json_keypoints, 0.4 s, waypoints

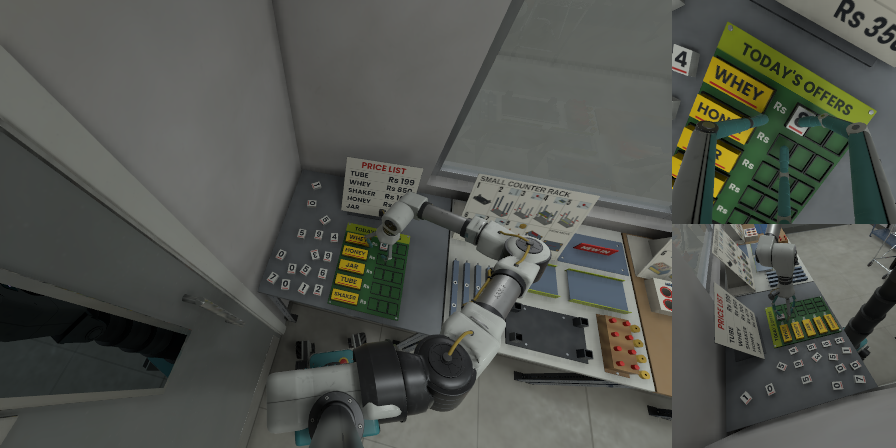R 477 -243 37, 6 5 -100, -36 -93 -7, 53, tips 0 -34 200, 25 17 197, -29 17 200. Base. Camera 34 -15 1155, 46 -5 -89, -12 -99 0
{"arm": {"points": [469.5, -249.6, 156.6, 490.3, -209.4, 39.6, 464.2, -277.3, 34.4], "thumb": [0.0, -34.0, 199.7], "index": [25.4, 16.9, 196.6], "middle": [-29.3, 17.3, 199.6]}, "base": [0.0, 0.0, 0.000]}

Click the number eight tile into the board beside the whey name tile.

{"arm": {"points": [480.4, -240.0, 173.8, 502.4, -191.2, 59.1, 469.7, -263.9, 50.0], "thumb": [0.0, -33.4, 199.6], "index": [37.7, 17.2, 204.8], "middle": [-28.9, 17.8, 199.4]}, "base": [-0.2, 0.1, 0.000]}
